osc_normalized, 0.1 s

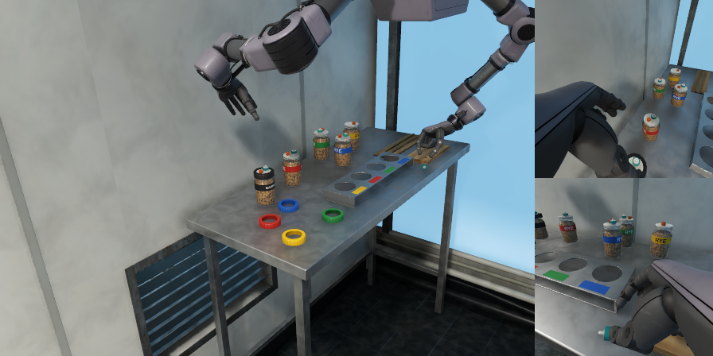R 69 -266 54, 1 57 -82, 99 8 7, 14, tips 15 26 124, 22 66 125, 5 44 74, -11 40 66, -27 38 59. L 351 331 321, -32 -38 -87, -77 64 0, 96, tips 15 12 123, 26 -105 124, 5 -106 125, -16 -106 122, -40 -102 103. Base. Camera -602 1303 687, 63 -67 -39, -75 -66 -7

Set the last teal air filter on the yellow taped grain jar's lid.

[-0.011, 0.001, -0.021, -0.009, -0.003, 0.006, 0.71, 0.000, 0.000, 0.000, 0.000, 0.000, 0.000, 0.000, 0.000, 0.000, 0.000, 0.000, 0.000, 0.000, 0.000, 0.000, 0.000, 0.000, 0.000, 0.000, 0.000, 0.000, -1.00, 0.000, 0.000, 0.000, 0.000, 0.000, 0.000, 0.000, 0.000, 0.000, 0.000, 0.000, 0.000, 0.000, 0.000, 0.000, 0.000, 0.000, 0.000]
